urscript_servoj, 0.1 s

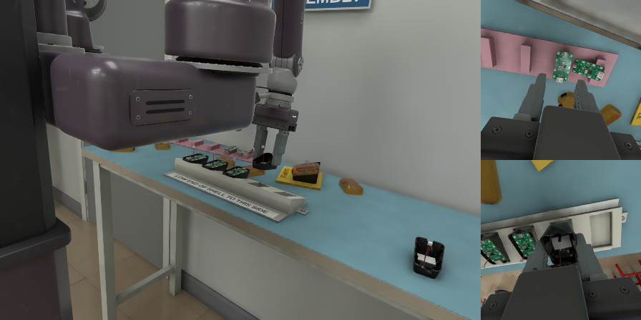R joints -18 36 32 94 6 27 12, 380 -74 91, -16 0 -99, 1 -100 0, 42. L joints 1 57 20 58 0 44 8, 575 199 98, 1 0 -100, 15 -99 0, 43. Torso joints 780. Base. Camera -234 -454 302, 76 57 -30, 62 -78 8
servoj([-0.3113, 0.6253, 0.5637, 1.6344, 0.1114, 0.4711, 0.2018]) # right
rq_move(141) # right
servoj([0.0188, 1.0007, 0.3458, 1.0131, 0.0005, 0.7733, 0.1342]) # left
rq_move(139) # left
set_torso([0.780])
set_base([0.000, 0.000, 0.0000])

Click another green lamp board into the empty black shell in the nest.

servoj([-0.3191, 0.6245, 0.5934, 1.6535, 0.1121, 0.4002, 0.2067]) # right
rq_move(167) # right
set_base([0.000, 0.000, -0.0001])
